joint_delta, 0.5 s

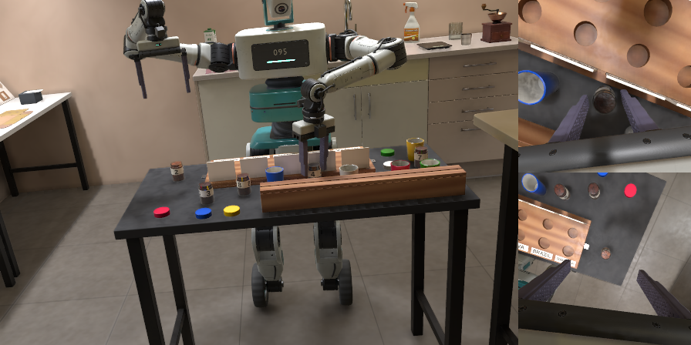R joints 124 64 -94 98 110 -115 22, 401 -359 320, 0 0 -100, 28 -96 0, 128. L joints 92 26 -103 88 99 -78 -84, 471 98 49, -9 -6 -99, -58 82 0, 62. Torso joints 357. Base. Camera 1987 126 642, -92 -12 -36, -9 99 -10

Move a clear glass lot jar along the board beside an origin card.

L492499497499493507500470 B500500500
